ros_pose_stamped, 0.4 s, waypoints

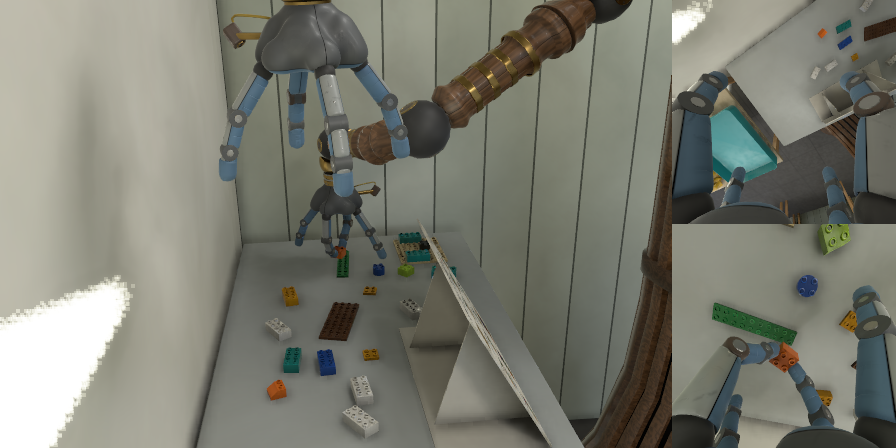R 538 -612 78, 1 0 -100, 68 74 0, 25, tips 0 -22 178, 125 0 173, -1 23 178, -117 0 176. L 773 152 551, 0 0 -100, 0 -100 0, 195, tips 0 110 179, 110 0 179, 0 -110 179, -110 0 179. Camera 964 912 769, -25 -90 -37, -96 28 -5
right_pose: {position: {x: 0.5376, y: -0.6121, z: 0.0780}, orientation: {x: 0.364, y: 0.932, z: 0.000, w: 0.004}}
right_gripper: {position: 0.0251}
right_thumb: {thumb_x: 0.0000, thumb_y: -0.0222, thumb_z: 0.1782}
right_index: {index_x: 0.1245, index_y: 0.0000, index_z: 0.1734}
right_middle: {middle_x: -0.0007, middle_y: 0.0225, middle_z: 0.1784}
right_ring: {ring_x: -0.1172, ring_y: 0.0000, ring_z: 0.1759}
left_pose: {position: {x: 0.7728, y: 0.1523, z: 0.5511}, orientation: {x: -1.000, y: 0.000, z: 0.002, w: 0.000}}
left_gripper: {position: 0.1954}
left_thumb: {thumb_x: 0.0000, thumb_y: 0.1097, thumb_z: 0.1788}
left_index: {index_x: 0.1098, index_y: 0.0000, index_z: 0.1788}
left_middle: {middle_x: 0.0000, middle_y: -0.1097, middle_z: 0.1789}
left_ring: {ring_x: -0.1098, ring_y: 0.0000, ring_z: 0.1788}

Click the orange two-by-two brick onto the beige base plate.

right_pose: {position: {x: 0.4397, y: -0.6073, z: 0.0832}, orientation: {x: 0.285, y: 0.959, z: 0.001, w: 0.001}}
right_gripper: {position: 0.0101}
right_thumb: {thumb_x: 0.0000, thumb_y: -0.0015, thumb_z: 0.1663}
right_index: {index_x: 0.1205, index_y: 0.0000, index_z: 0.1751}
right_middle: {middle_x: 0.0000, middle_y: -0.0058, middle_z: 0.1603}
right_ring: {ring_x: -0.1158, ring_y: 0.0000, ring_z: 0.1770}
left_pose: {position: {x: 0.7729, y: 0.1522, z: 0.5510}, orientation: {x: -1.000, y: 0.000, z: 0.001, w: 0.000}}
